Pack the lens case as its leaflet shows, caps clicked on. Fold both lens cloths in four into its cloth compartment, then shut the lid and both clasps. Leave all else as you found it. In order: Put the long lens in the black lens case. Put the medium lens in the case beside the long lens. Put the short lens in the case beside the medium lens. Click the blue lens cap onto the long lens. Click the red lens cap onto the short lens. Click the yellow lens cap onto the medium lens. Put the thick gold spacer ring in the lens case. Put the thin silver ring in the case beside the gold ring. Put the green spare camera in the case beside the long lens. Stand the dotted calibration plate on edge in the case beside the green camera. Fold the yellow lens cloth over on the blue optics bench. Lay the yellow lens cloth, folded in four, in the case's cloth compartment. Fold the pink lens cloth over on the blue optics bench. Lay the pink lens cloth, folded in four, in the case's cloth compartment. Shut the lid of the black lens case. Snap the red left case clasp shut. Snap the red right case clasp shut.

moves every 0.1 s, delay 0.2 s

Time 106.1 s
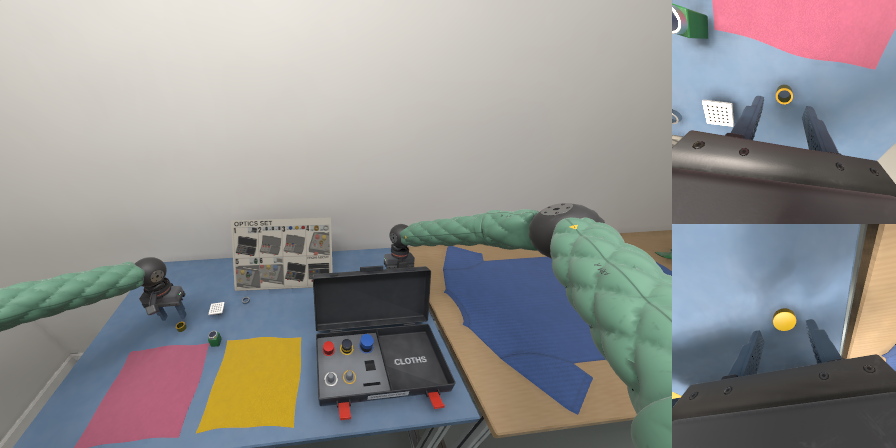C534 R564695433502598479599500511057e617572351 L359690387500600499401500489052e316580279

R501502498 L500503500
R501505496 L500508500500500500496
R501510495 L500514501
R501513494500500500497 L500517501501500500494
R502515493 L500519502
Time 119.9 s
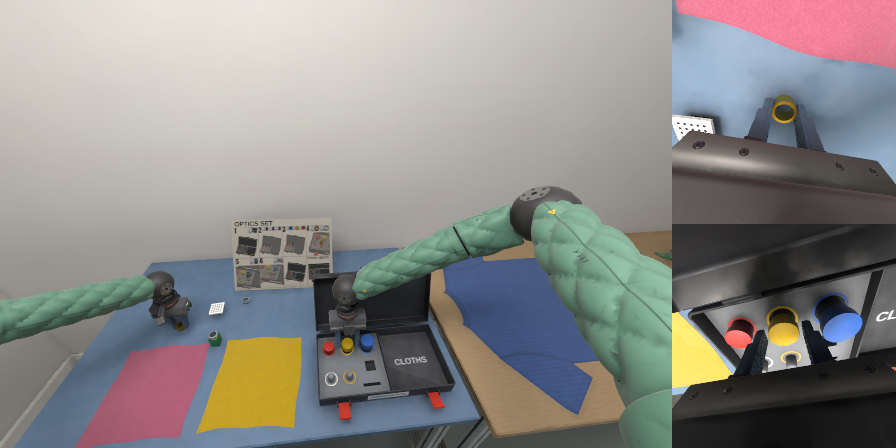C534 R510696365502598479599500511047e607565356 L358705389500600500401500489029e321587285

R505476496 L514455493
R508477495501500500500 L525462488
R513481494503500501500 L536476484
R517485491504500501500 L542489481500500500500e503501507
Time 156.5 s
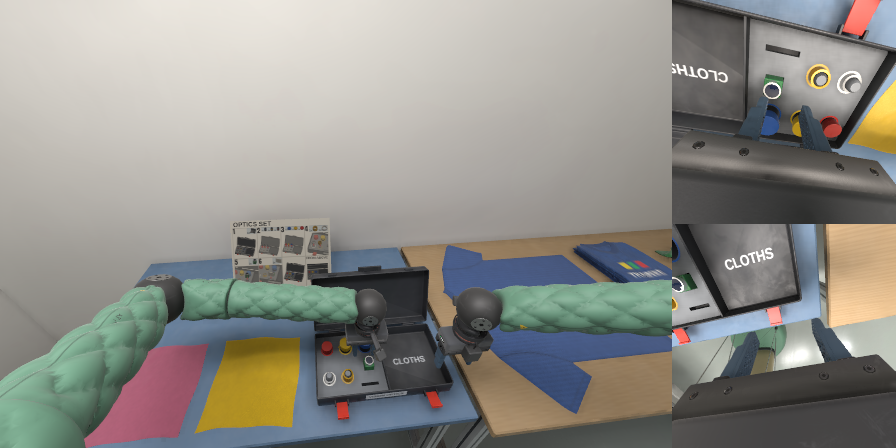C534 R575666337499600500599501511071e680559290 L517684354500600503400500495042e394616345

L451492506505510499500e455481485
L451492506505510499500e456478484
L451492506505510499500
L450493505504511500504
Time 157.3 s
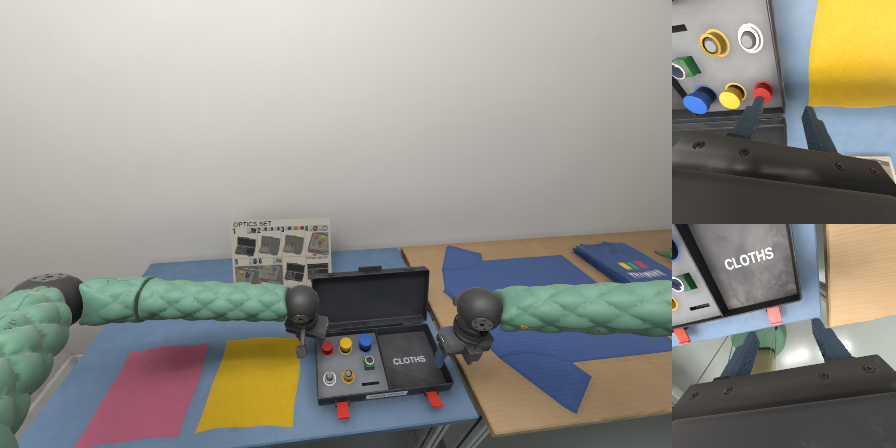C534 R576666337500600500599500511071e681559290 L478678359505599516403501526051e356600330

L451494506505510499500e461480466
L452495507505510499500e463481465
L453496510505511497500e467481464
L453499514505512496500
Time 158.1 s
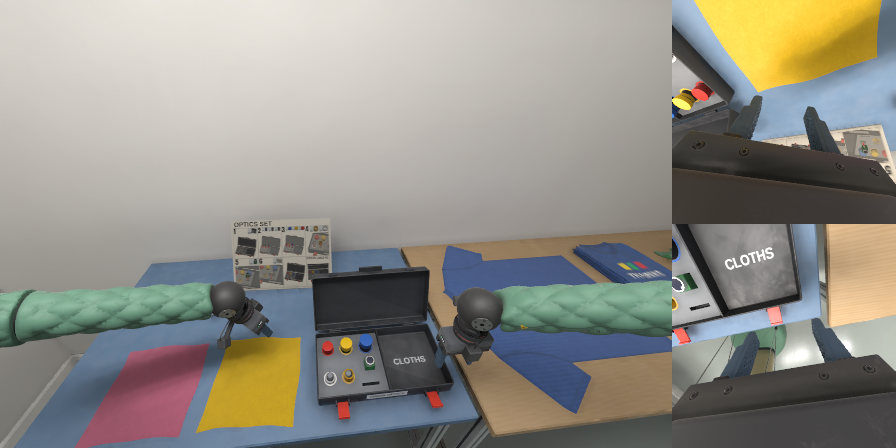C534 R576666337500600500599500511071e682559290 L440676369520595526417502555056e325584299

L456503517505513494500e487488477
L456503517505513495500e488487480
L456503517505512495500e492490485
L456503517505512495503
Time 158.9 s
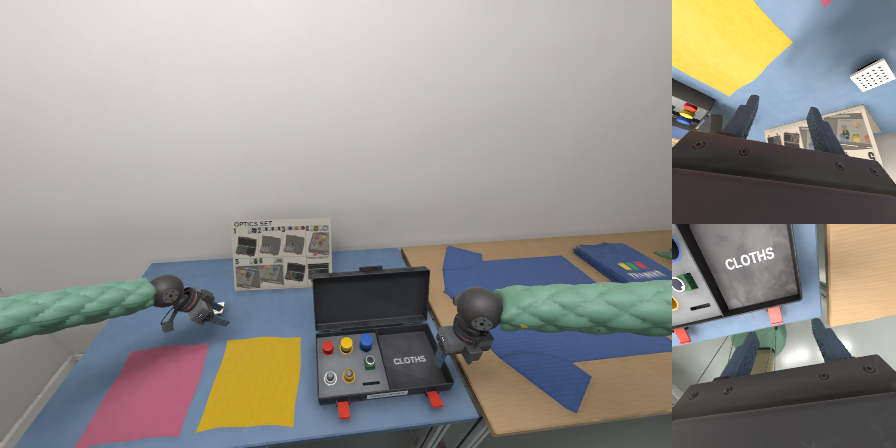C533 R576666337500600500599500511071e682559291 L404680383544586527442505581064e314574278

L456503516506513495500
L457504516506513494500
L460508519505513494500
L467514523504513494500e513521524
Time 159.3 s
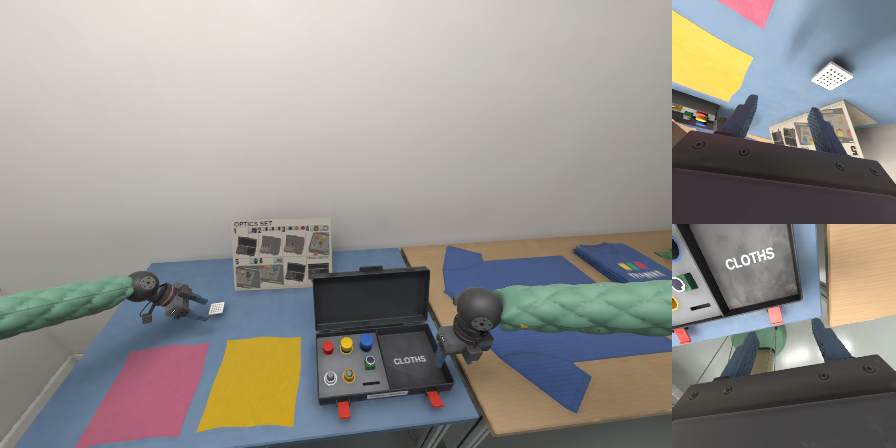C534 R576666337500600500599500511071e682559291 L385682390555580524458502591067e313576274

L476522527504512494500e519528535
L483527528503511494500e524534540
L491524521502509495500e523532535
L495514513501506497500e518521526
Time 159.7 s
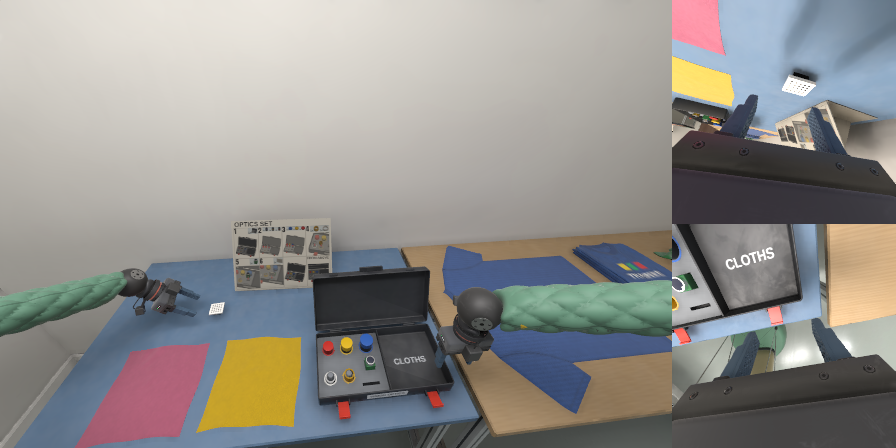C533 R577666337500600500599500511071e682559291 L372690401566573517474500597067e317583281

L498506505
hold
hold
hold
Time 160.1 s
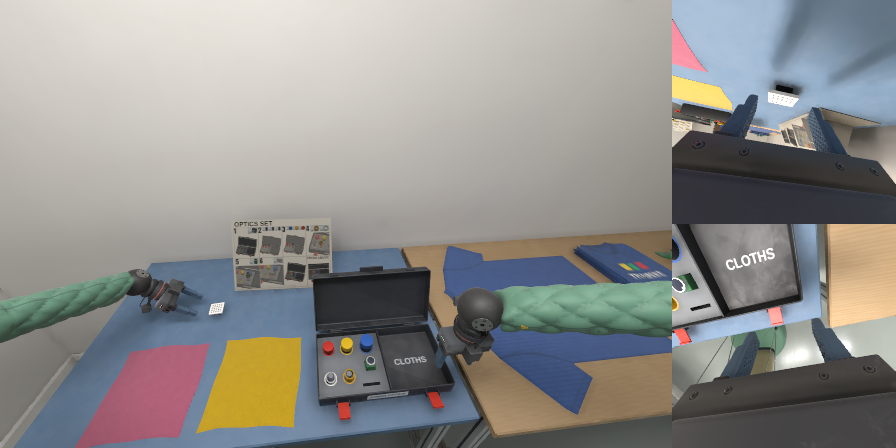C534 R576666337500600500599500511071e682559290 L370696405570570513482500598067e322592289

hold
hold
L502498500
L503498500
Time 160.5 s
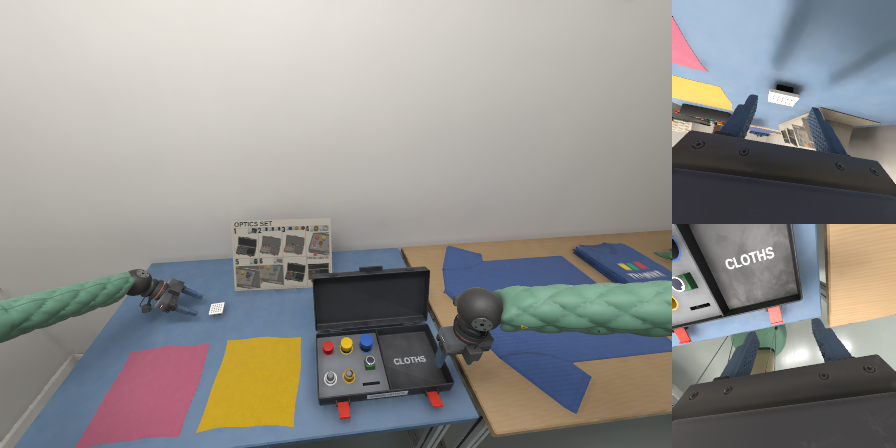C534 R576666337500600500599500511071e682559290 L370696406570571513482500598067e322592289

hold
hold
hold
hold
L504501499
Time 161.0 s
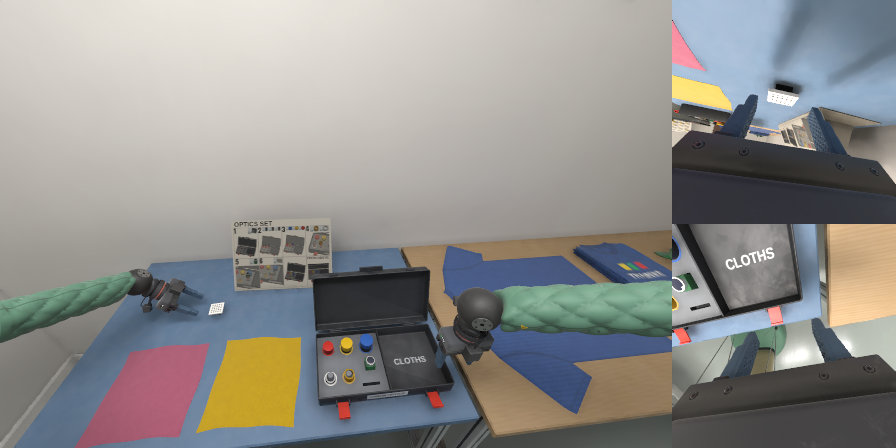C534 R576666337500600500599500511071e682559290 L370696406570571513482500598067e323592289

L508505500500500500497
L512510501
L515512501
L516514501
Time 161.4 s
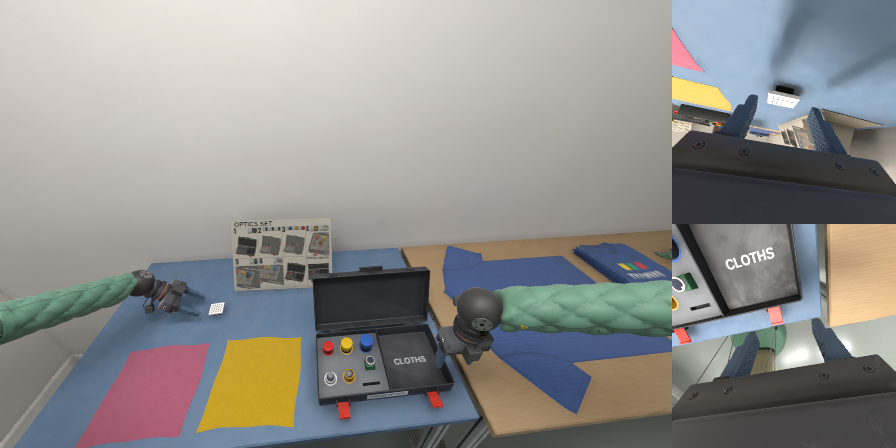C534 R576666337500600500599500511071e682559290 L372698406570571513482500598065e323592290

L515513501
L513510501
L508505500
L504502500501499500497
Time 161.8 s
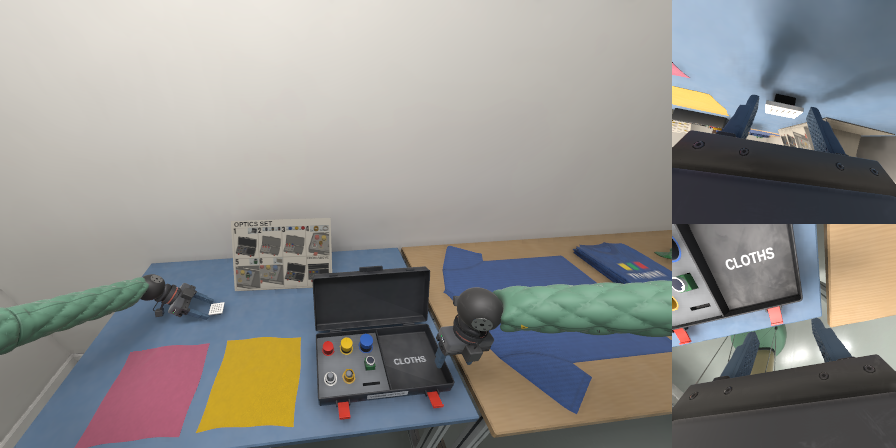C534 R576666337500600500599500511071e682559290 L378704407570570513482500598064e326597293

L501499499
hold
hold
hold
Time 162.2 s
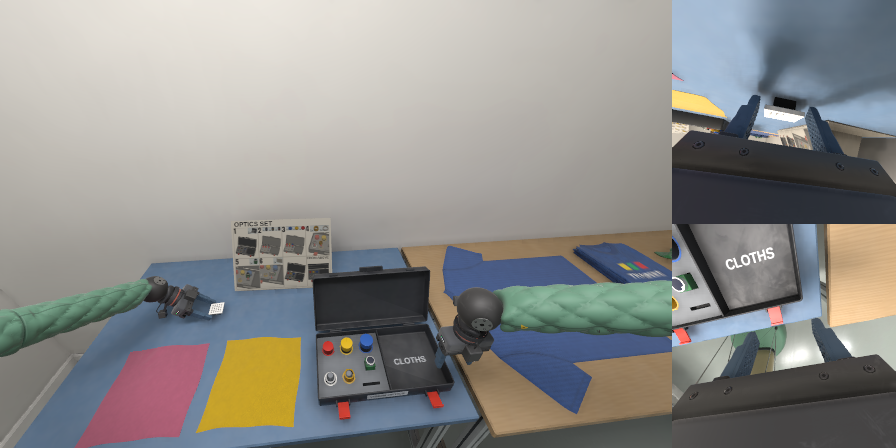C534 R576666337500600500599500511071e682559290 L380705407570570514481500598061e326598293

hold
hold
hold
L501497498
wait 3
L501499500500500501497
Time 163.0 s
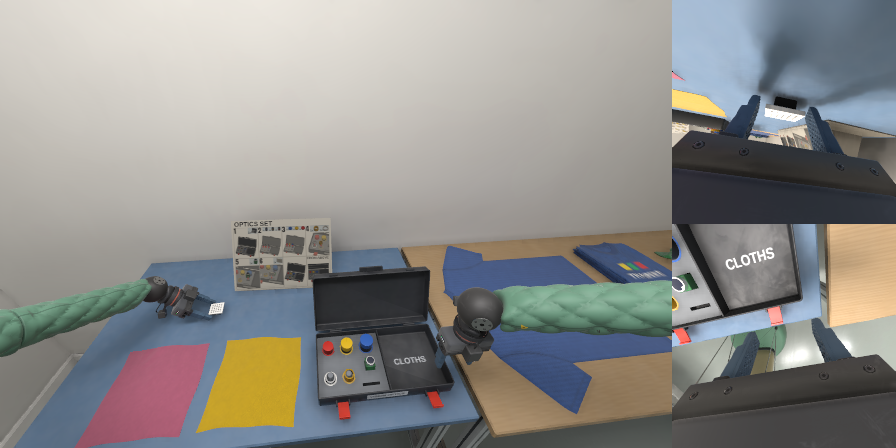C534 R576666337500600500599500511071e682559290 L380705407570570514481500598061e326598293

L501499500500500501477
hold
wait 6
L500488499
L499476499e498491504
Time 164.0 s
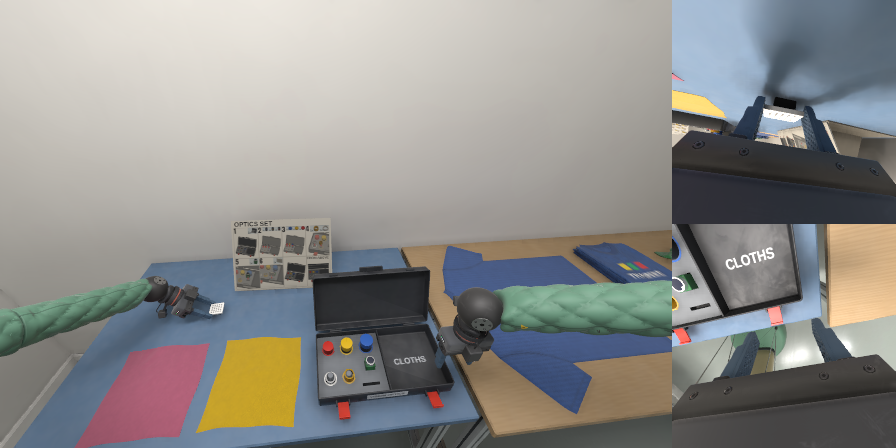C534 R576666337500600500599500511071e682559290 L380705407569571514481500598049e326598293

L500461498e493482499
L504454495501501500500e491479496
L511461488503505504500
L519472482506508508500
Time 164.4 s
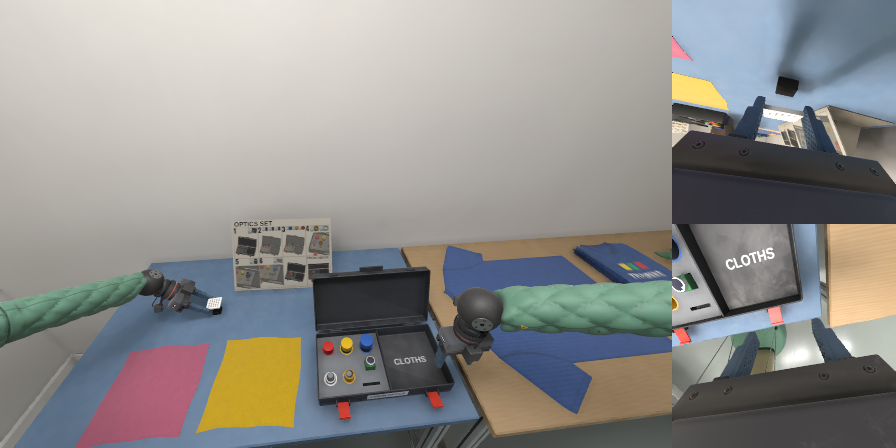C534 R576666337500600500599500511071e682559290 L379695407569571514481499598049e324593291

L527483477508510511500
L530487475508511511500
L531489474508511511500
L531489473509511512500
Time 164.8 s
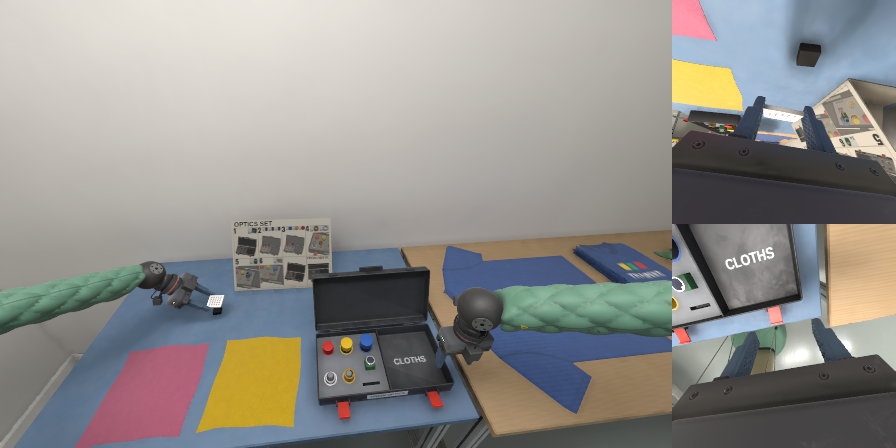C534 R576666337500600500599500511071e682559290 L387685400562578513492489599049e319584286

L531489473509511512500e498490500
L532488474509511512500e500490504
L531488475508511511500
L531489474508511511500
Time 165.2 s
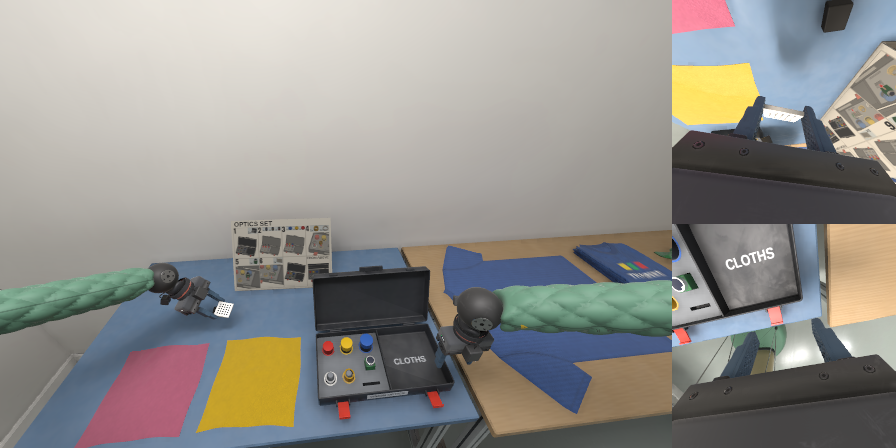C534 R576666337500600500599500511071e682559290 L400681389550585515511477597049e316578282

L531489473508511512500
L532489474509511512500
L533489476509511512500
L534491476508511512500
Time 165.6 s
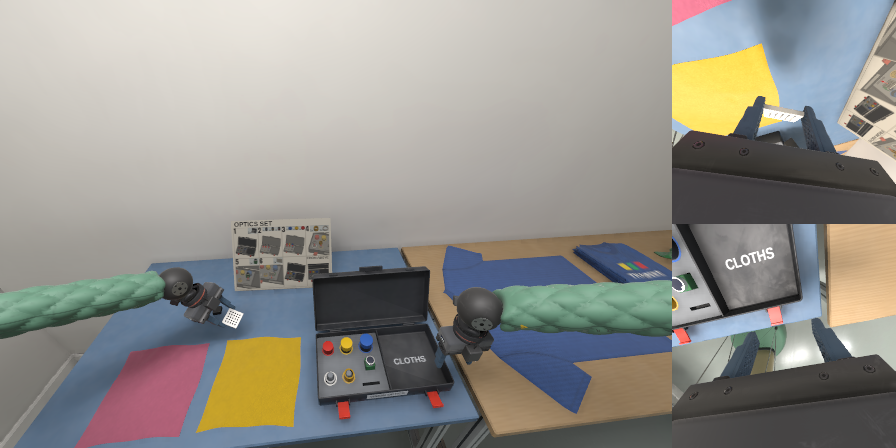C534 R576666337500600500599500511071e682559290 L412677379538591518530469590049e315575282

L537492477508511511500e511505522
L542494478509511511500e514506528
L545496480509511511500e518511533
L546496481509511512500
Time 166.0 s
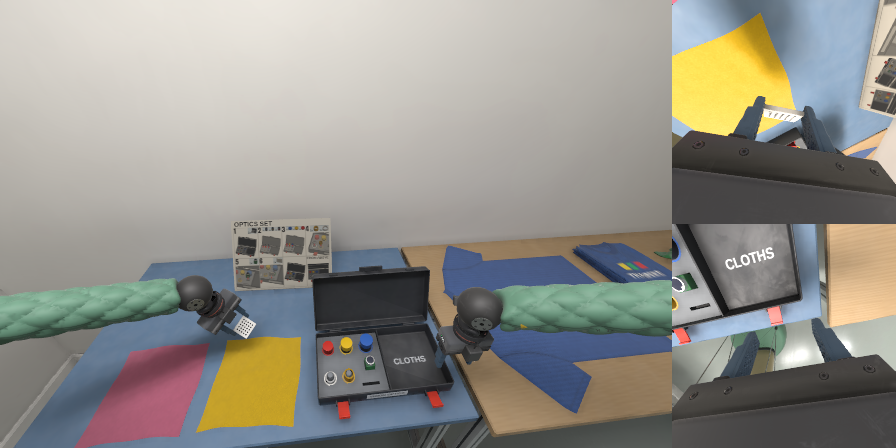C533 R576666337500600500599500511071e682559291 L427674370526593525549465580049e317576286

L545497482509510512500
L546497481509510512500
L545497481508511512500
L545497481508511512500e538518546
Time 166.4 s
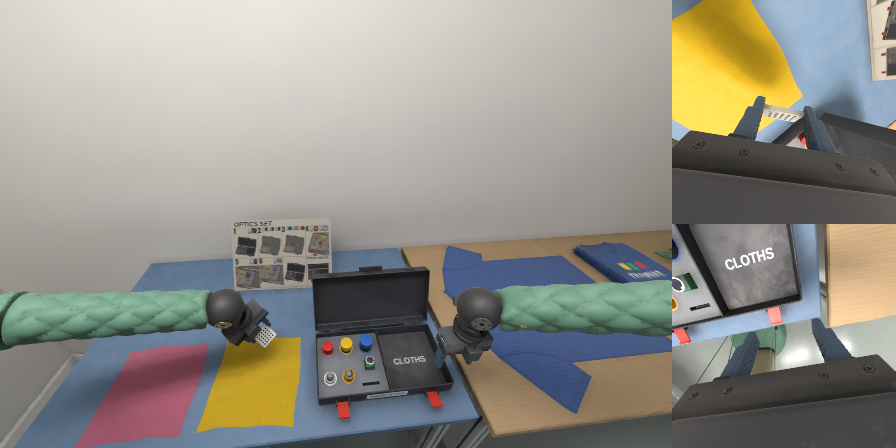C534 R576666337500600500599500511071e682559291 L445673363515593534566466567049e324581299

L546496481509511512500e542517548
L547496481509511511500e546518547
L546496481509511511500e550519545
L545497482509510512500e555517546
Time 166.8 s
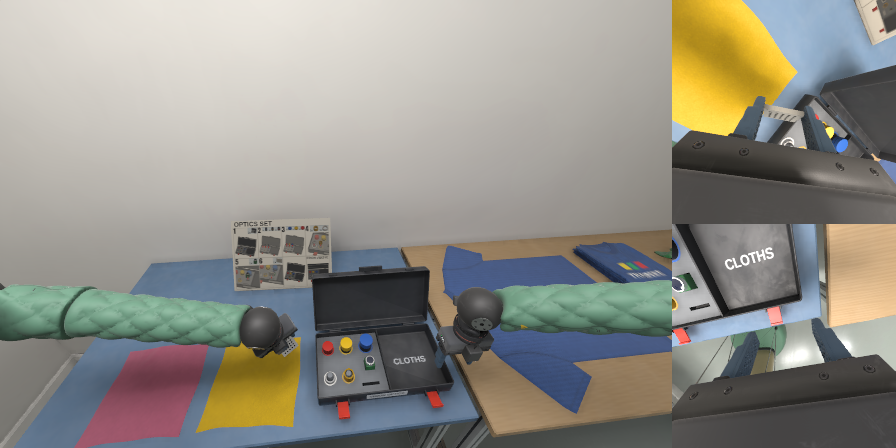C534 R576666337500600500599500511071e681559290 L464672355505590543581471551049e338588316

L545497482509510512500
L545496482509511512500
L545497483508511511500
L545499484508510511500
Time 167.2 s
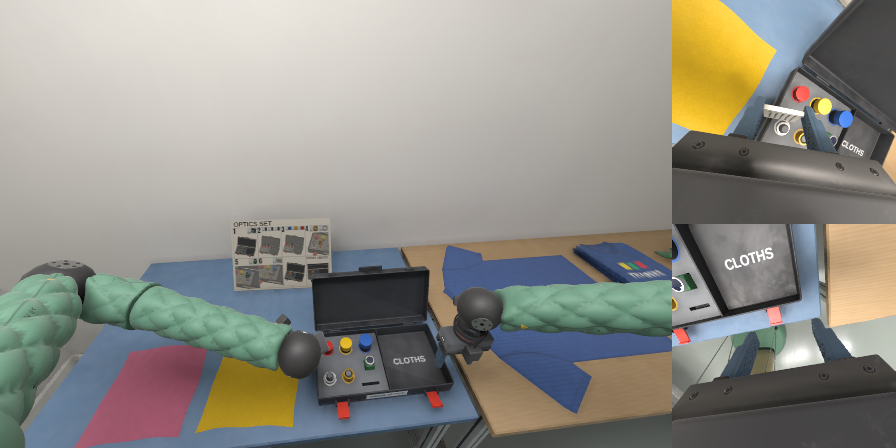C534 R576666337500600500599500511071e681559290 L483671348498584554591480535049e360596334

L547503488507508509500
L547507491506507508500
L547509494505506507500
L548510495505506506500e564509516
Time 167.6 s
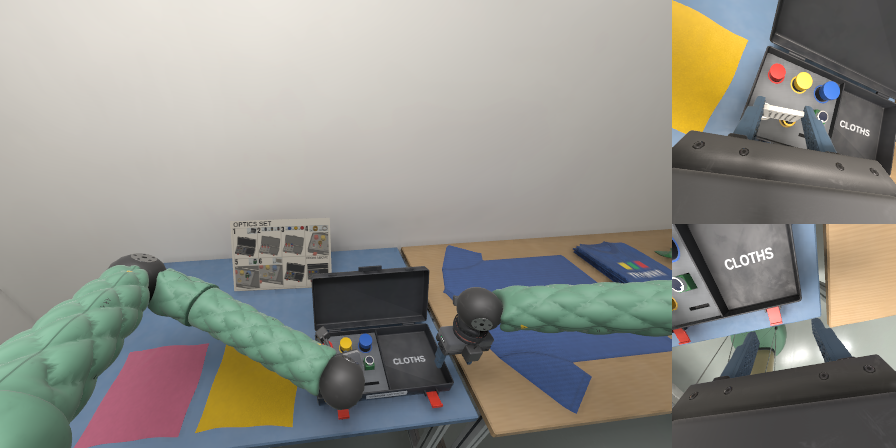C534 R576666337500600500599500511071e681559290 L501672343494577563597491521049e386603348

L546512496505506505500
L541514496504506505500
L525516497
L510515498501502501500
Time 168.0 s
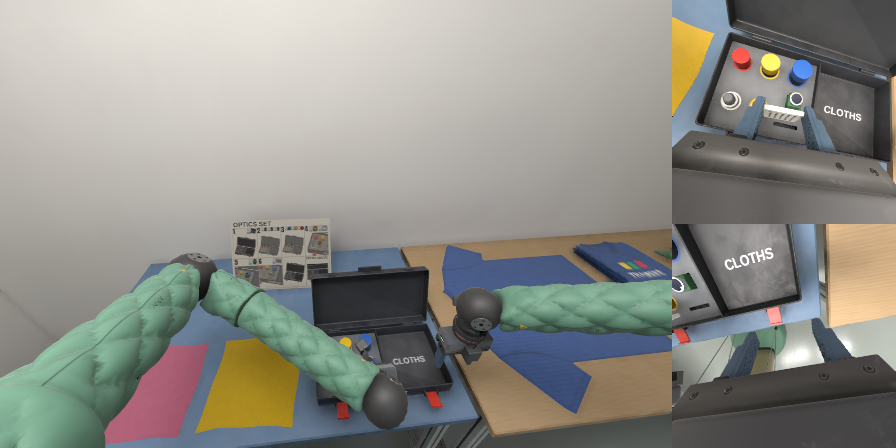C534 R575666337500600500599500511071e680559290 L521678341493572569599499512049e412607354

L499509499
L498502499
hold
hold
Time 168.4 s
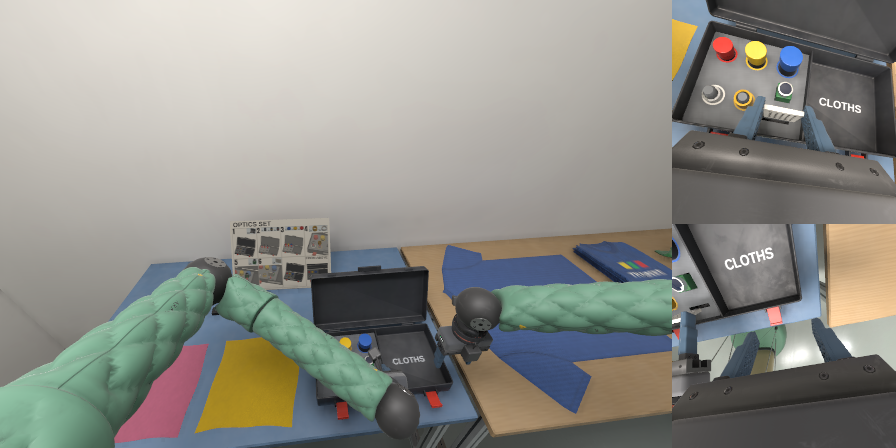C534 R575666337500600500599500511071e680559291 L525683341493571570600501510049e420611354

hold
hold
L498499499
L497499499
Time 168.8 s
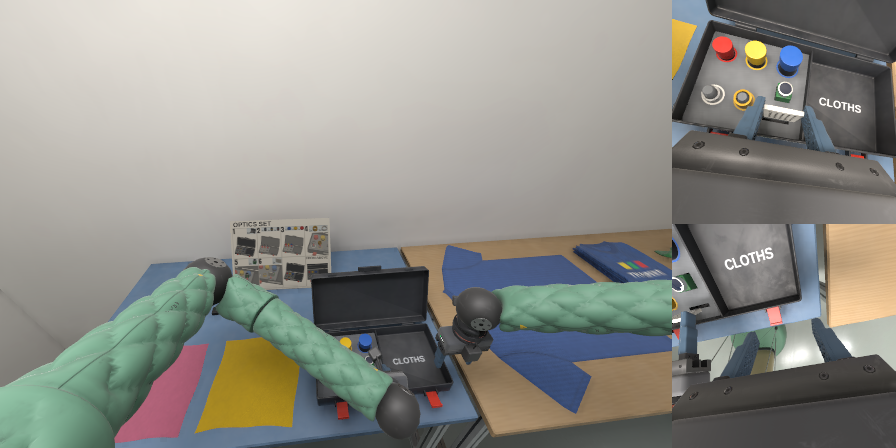C534 R575666337500600500599500511071e680559291 L525683341493571570600500510049e420611354

hold
hold
hold
hold
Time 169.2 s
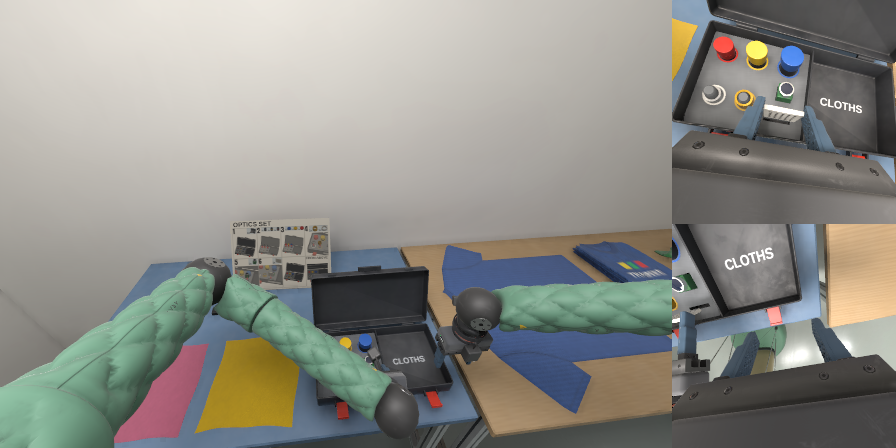C534 R575666337500600500599500511071e680559291 L525683341493571570600500510049e420611354

L499501499
L499504499
L498508499
L498510499
L498511499
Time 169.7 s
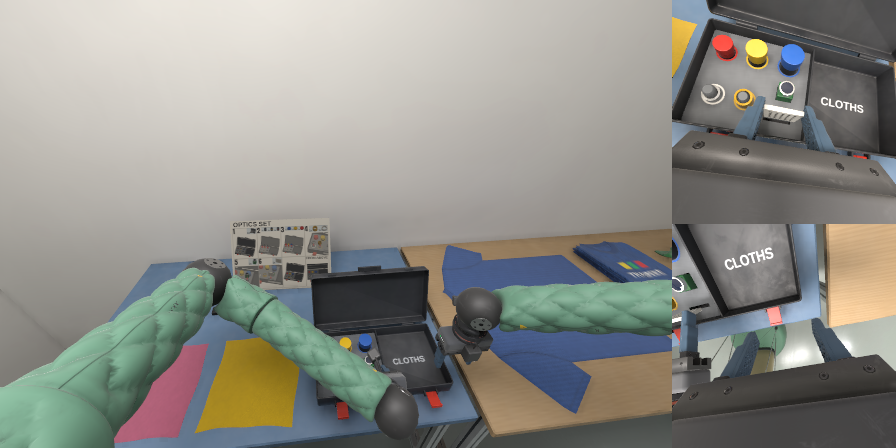C534 R575666337500600500599500511071e680559291 L525684341493571570600500510049e420611354

L498510498
L499508498
L499505499
hold
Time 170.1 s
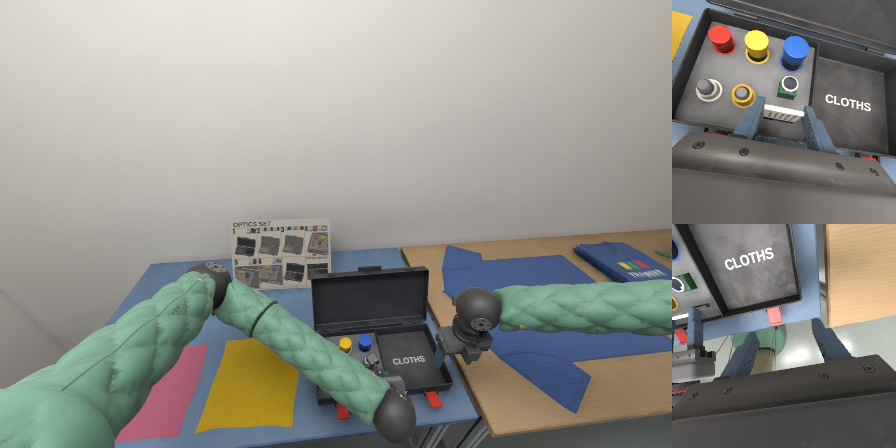C534 R575666337500600500599500511071e680559291 L525689341493571570600500510049e420613353

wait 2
L499499499
hold
L499501499
L499501499
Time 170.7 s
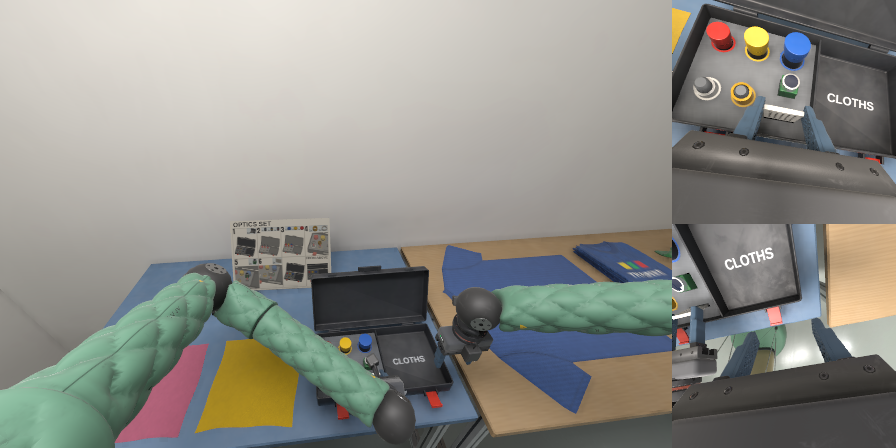C534 R575666337500600500599500511071e680559291 L525691341493571570600500510049e420614353

L499502499
L499502499
L499502499
L499501499
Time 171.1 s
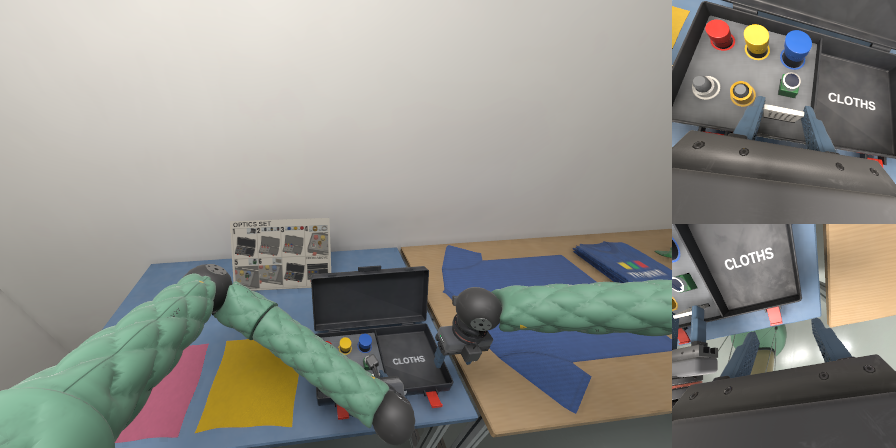C534 R575666337500600500599500511071e680559291 L524692341493571570600500510049e420615353

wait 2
L499499499
hold
L499499499501499500500
L499500499
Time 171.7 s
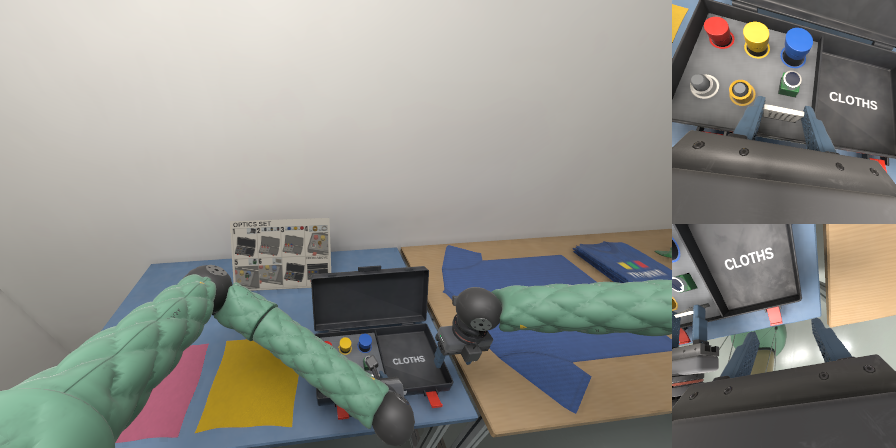C534 R575666337500600500599500511071e680559291 L524693341493571570600500510049e420615352

L499501499
L499503499
L499504499
L499505499
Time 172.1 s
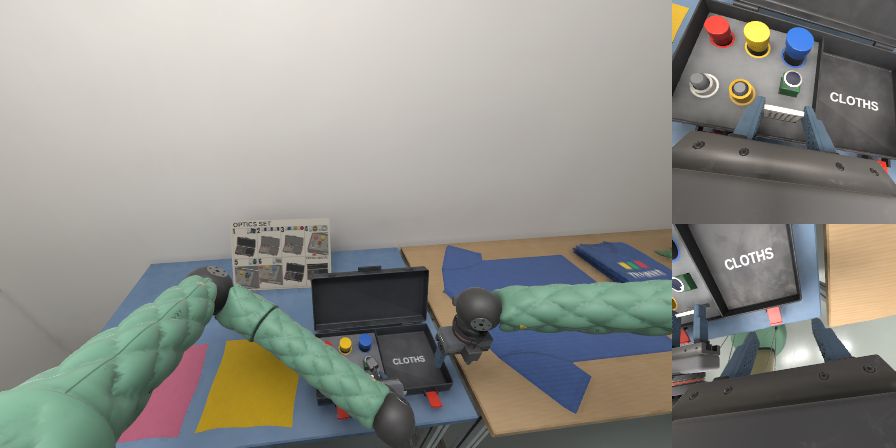C534 R575666337500600500599500511071e680559291 L524693341492570571599500510049e420616352

L499505499
L499504499
L499502499
hold
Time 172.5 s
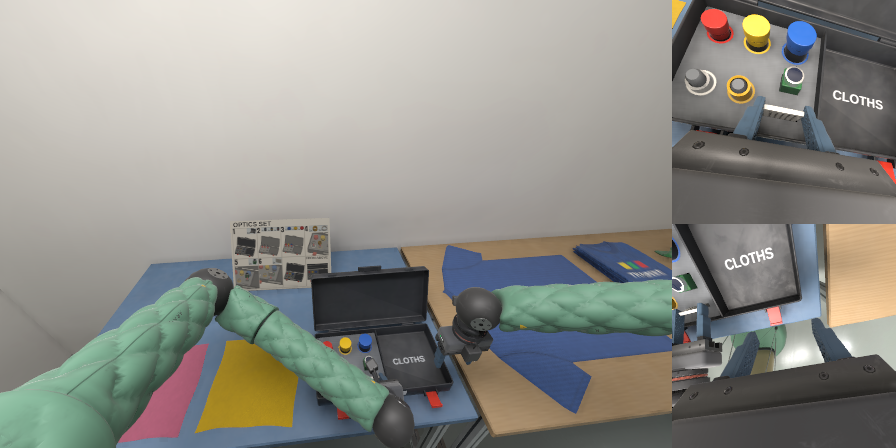C534 R575666337500600500599500511071e680559291 L524696341492570571599500510049e420617352

hold
hold
L499498499500500500510
L499498499500500500505
hold
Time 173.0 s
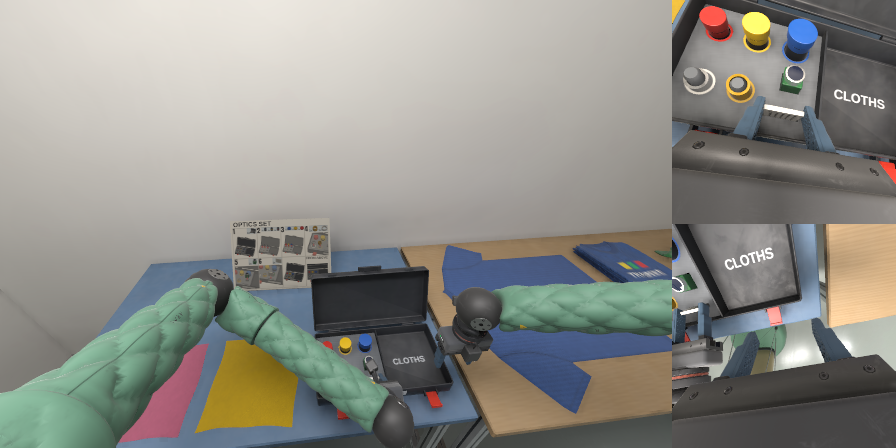C534 R575666337500600500599500511071e680559291 L524696341492570571599500510049e420617351

hold
hold
hold
hold
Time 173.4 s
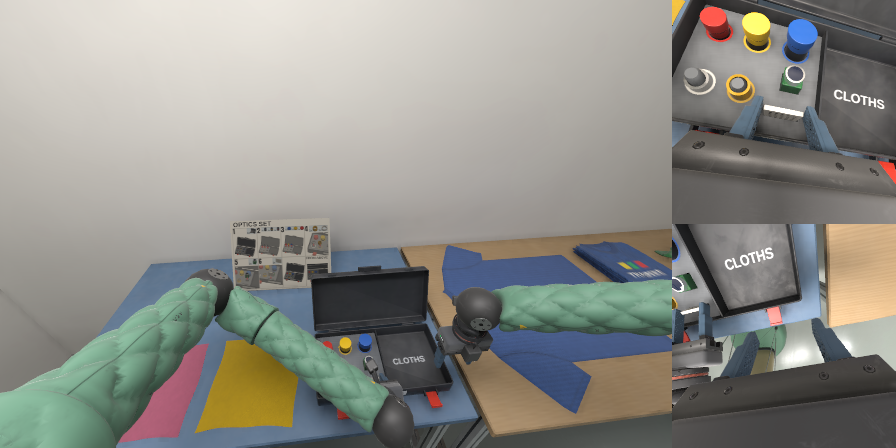C534 R575666337500600500599500511071e680559291 L524696341492570571599501510054e420617351

hold
L499490497
L498479496500501499500
L493470497498501499500
L484467500496501499500
L472474506493501499500e465474504
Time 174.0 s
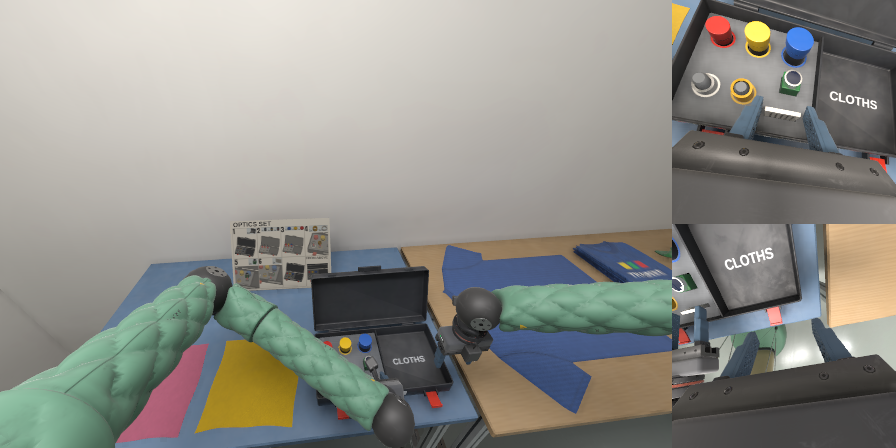C534 R575666337500600500599500511071e680559291 L524691340493571570600500510054e420616352

L460485511491501499497
L456492514490500499500
L455493514489500499500
L457493513489500499500
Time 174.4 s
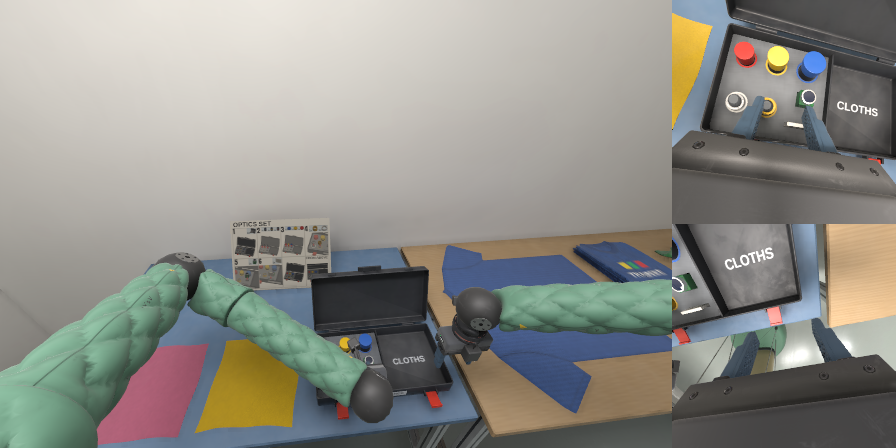C534 R575666337500600500599500511071e680559291 L512682343495578563600500508051e405606353

L455493513490501500500
L455493513490501499500
L456493512489501499497
L455494514489500499500
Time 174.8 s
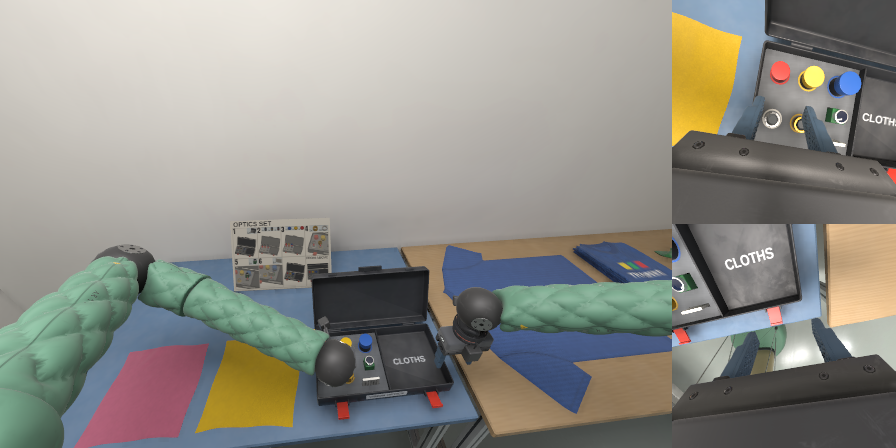C534 R576666337500600500599500511071e681559290 L495680349496586551600500508051e382596348

L455496514489500499500e456472479
L456501515489500499500
L458506517489501500500
L459512519490501500500
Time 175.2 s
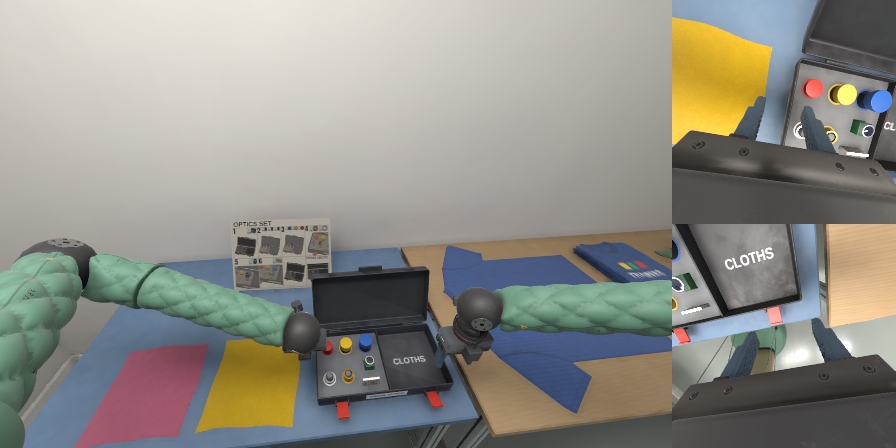C534 R576666337500600500599500511071e681559290 L477678355498593537600499507048e362585339

L463515519491501499497
L462518519490501499500
L462518519490501499500
L462519520490500500500
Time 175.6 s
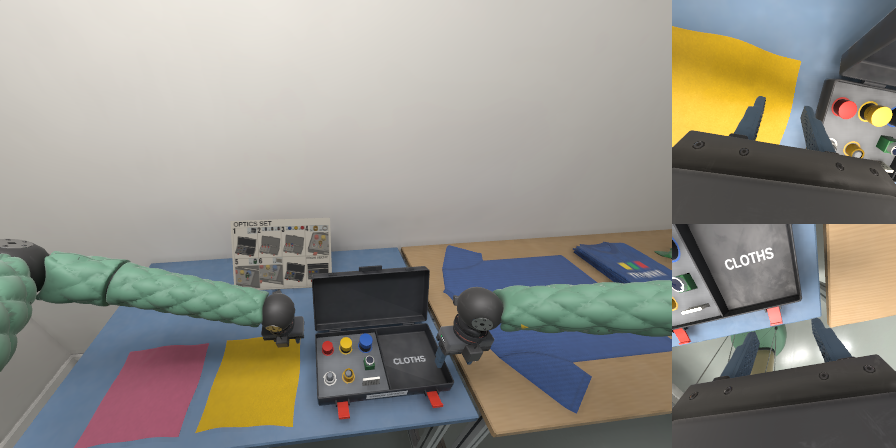C534 R576666337500600500599500511071e681559290 L461684363499597523600500506048e349579330

L462519519491500500500
L462519519491501500500
L464517518491501499500e497498497
L473512514493501499500
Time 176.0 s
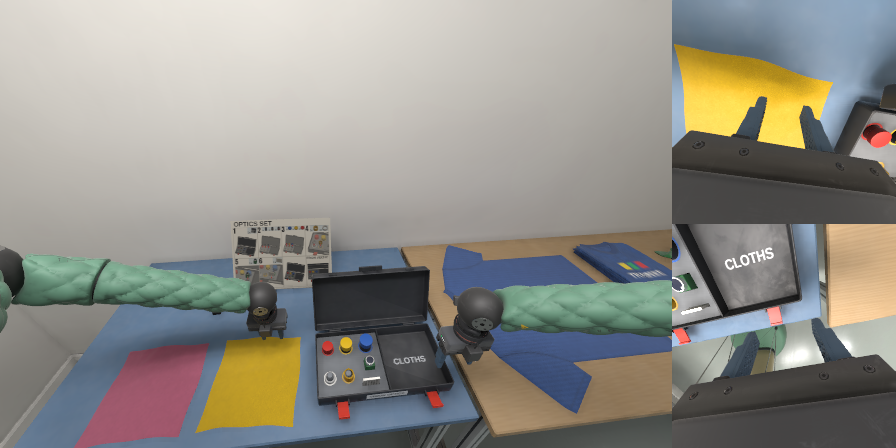C534 R576666337500600500599500511071e681559290 L446692371500600509600500505045e343578325

L482507509496500500500
L491503503498500500500
L497500500
hold
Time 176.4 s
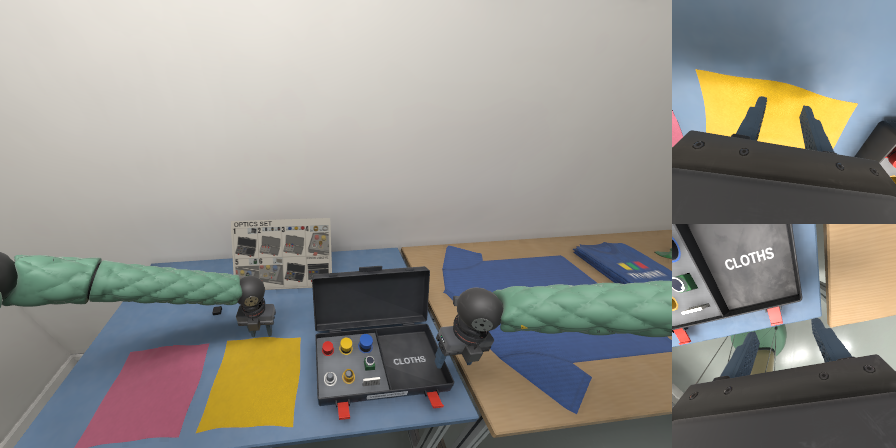C534 R576666337500600500599500511071e682559290 L436698377501600500600499504045e341577323

hold
R490499497
R478500495500501500496
R464501493
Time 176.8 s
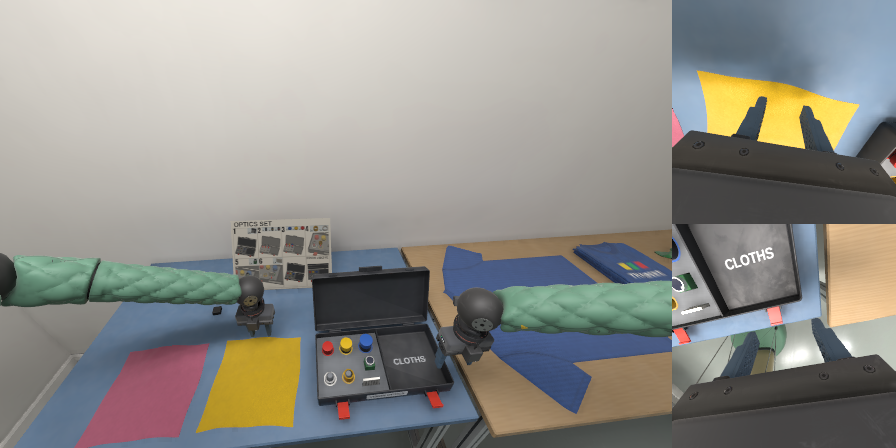C534 R576666337500600500599500511071e681559290 L436698377501600500600499504045e341577322

R455502492500502500496
R450502491e466508551
R449502490500501500500
R450501490501501500500
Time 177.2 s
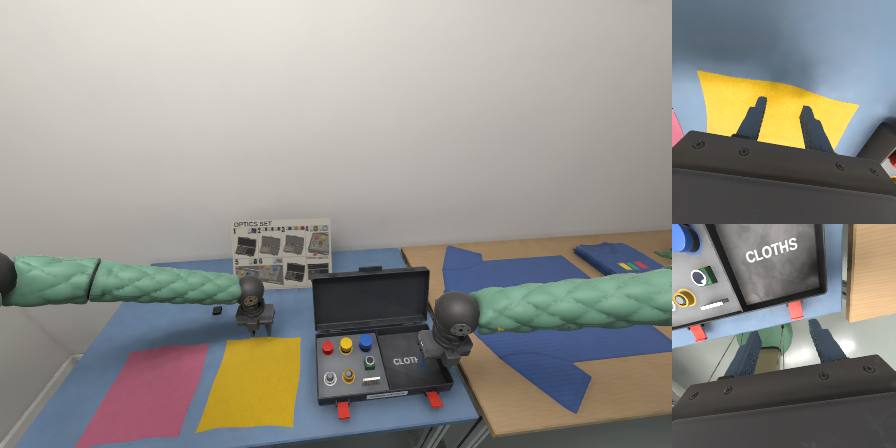C534 R561667334500600500600500509064e674562302 L436698377501600500600499504045e341577322

R450501489501502500496
R450501489e455513545
R451502490500501500497
R451502491500501500500
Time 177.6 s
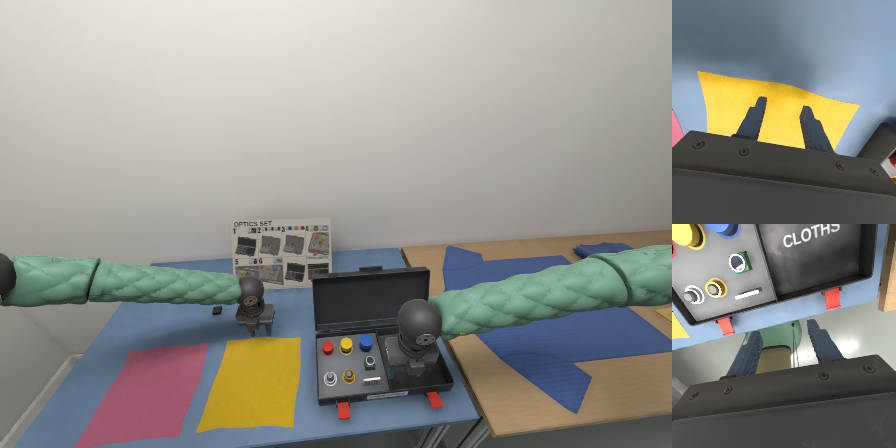C534 R540668330500600501600500507060e659566321 L436698377501600500600499504045e341577322

R451503490
R451504490500501501500e451515533
R452506492500502501497
R452509493
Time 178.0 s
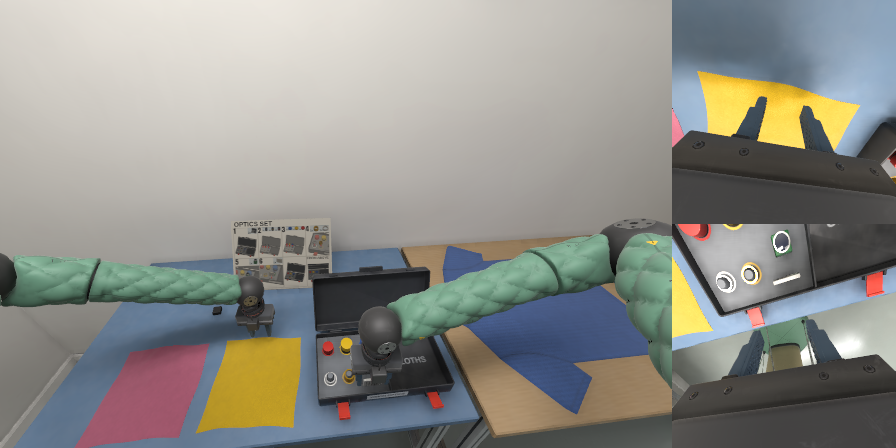C534 R520670326501600500600499506057e640573337 L436698376501600500600499504045e342577322

R453513493
R454515495
R455516495500500500497
R454516495
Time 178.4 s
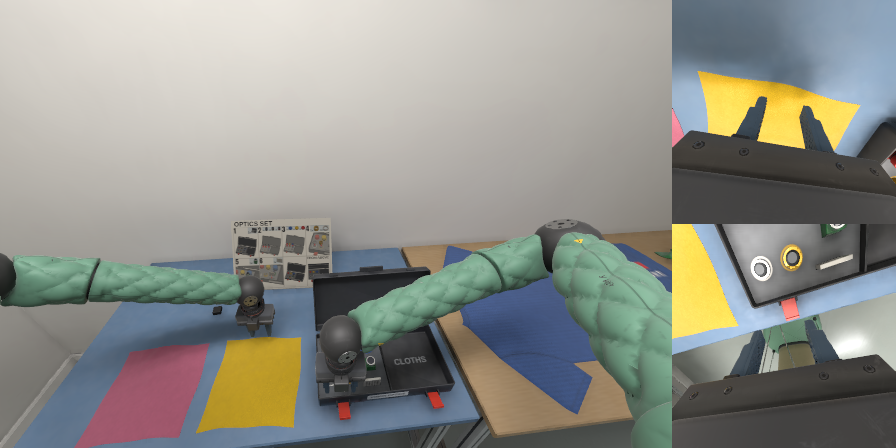C534 R501674324500600500600500504054e619580349 L436698376501600500600499504045e342577322

R453516495
R454516495
R454517495501499501497
R455516495e452517505
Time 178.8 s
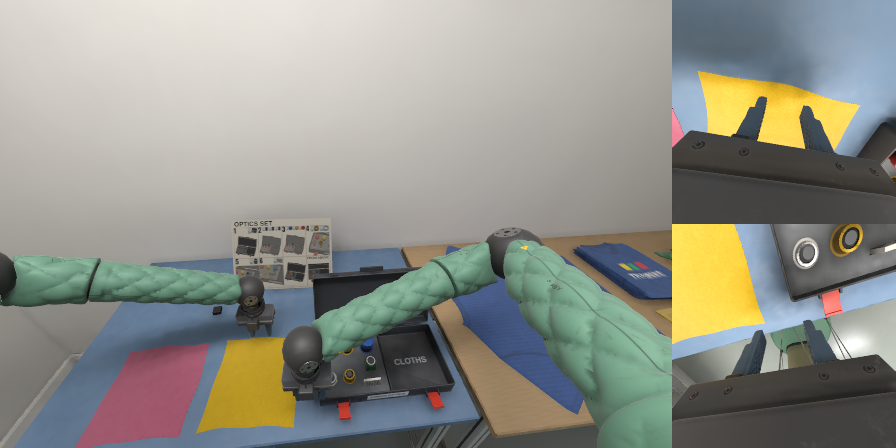C534 R481682322501600500600499504051e599589354 L436698376501600500600499504045e342577322

R454516495
R454516495
R454516495500500501497
R455516495
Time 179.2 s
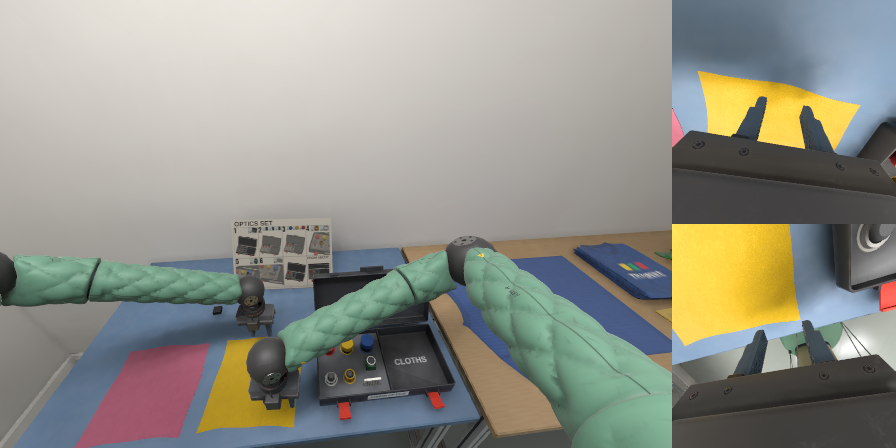C534 R462689321501600500600499505048e579596357 L437697376501600500600499504045e343577322

R456515496
R465512496
R479507498
R491502498
